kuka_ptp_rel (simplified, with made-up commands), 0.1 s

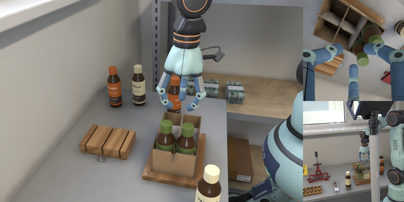R joints -15 -2 119 -1 53 -70, 348 101 1057, 2 3 -100, 7 100 4, 41, tips 0 -28 146, 24 14 146, -25 15 146. Torso joints 262. Base. Camera 336 640 1399, 14 -83 -54, -99 -16 -1

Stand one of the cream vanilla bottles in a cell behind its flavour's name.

PTP_REL {A1 3.23, A2 0.88, A3 -2.03, A4 0.23, A5 1.21, A6 -3.30}
GRIP(41.4)
SET_index({index_x 0.9, index_y -0.2, index_z 0.0})
